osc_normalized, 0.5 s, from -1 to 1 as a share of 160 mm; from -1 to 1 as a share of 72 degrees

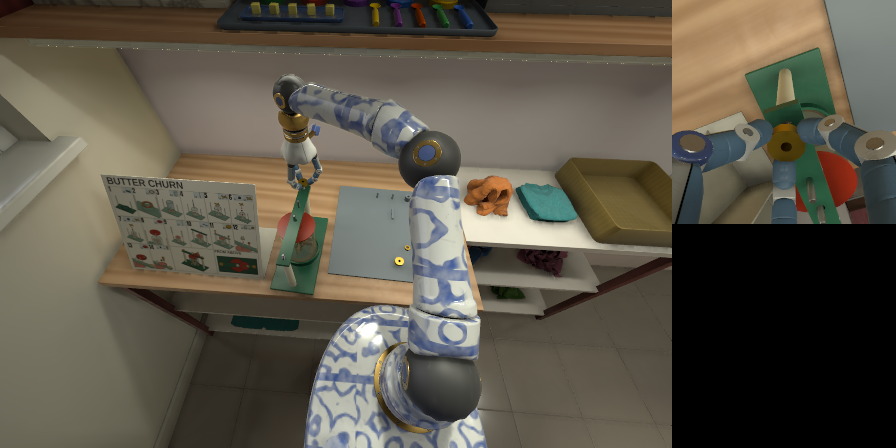R 537 292 209, -1 1 -100, -81 -59 1, 22, tips 0 -18 146, 17 10 146, -17 10 146. Base. Camera 13 156 737, 58 4 -81, 7 -100 0

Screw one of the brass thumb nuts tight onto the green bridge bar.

[-0.001, 0.001, -0.039, 0.000, 0.000, 0.000, 0.89, 0.000, -0.014, 0.003, 0.019, 0.013, 0.012, -0.019, 0.012, 0.006, 0.000, 0.000, 0.000]
